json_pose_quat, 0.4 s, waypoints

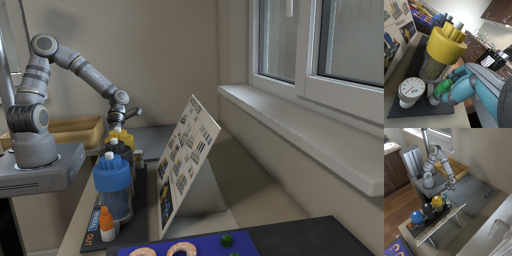R 346 -30 76, 19 -22 -96, -49 -86 10, 23, tips 13 19 104, 17 55 105, 4 54 105. Base. Camera 484 -1009 449, 12 95 -29, 99 -14 -5
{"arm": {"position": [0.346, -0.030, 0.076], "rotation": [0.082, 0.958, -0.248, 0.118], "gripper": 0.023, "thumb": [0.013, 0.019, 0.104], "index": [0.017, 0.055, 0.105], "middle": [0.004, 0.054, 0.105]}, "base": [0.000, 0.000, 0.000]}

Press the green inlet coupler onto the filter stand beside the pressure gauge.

{"arm": {"position": [0.345, -0.030, 0.069], "rotation": [0.081, 0.958, -0.248, 0.117], "gripper": 0.008, "thumb": [0.013, 0.031, 0.102], "index": [0.017, 0.053, 0.105], "middle": [0.004, 0.052, 0.104]}, "base": [0.001, 0.000, 0.000]}
